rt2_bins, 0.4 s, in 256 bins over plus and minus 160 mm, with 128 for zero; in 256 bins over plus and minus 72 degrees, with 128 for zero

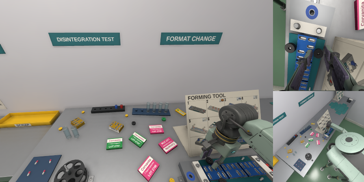R 549 -252 65, 0 0 -100, 90 44 0, 33. Base. Camera 246 15 540, 86 14 -49, 16 -99 0

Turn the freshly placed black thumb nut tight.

0 128 128 128 128 128 206 211 128 128 128
